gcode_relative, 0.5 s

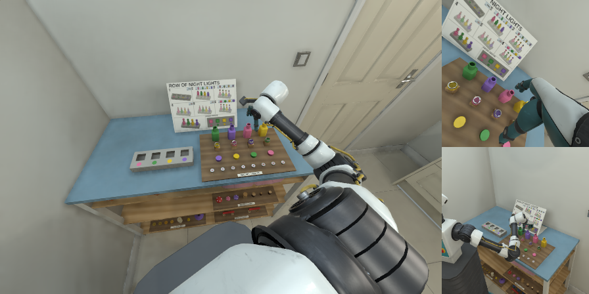R 461 -475 217, -1 0 -100, 92 -40 -1, 96, tips 15 -12 123, 23 106 124, 6 106 125, -10 40 66, -21 39 60. Base. Head -32 49. Camera 58 -47 680, 56 -34 -76, -52 -85 0

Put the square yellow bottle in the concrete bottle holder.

G91 G1 X-0.2 Y2.2 Z-3.7 A0.0 B-0.4 C-0.6 S96.0
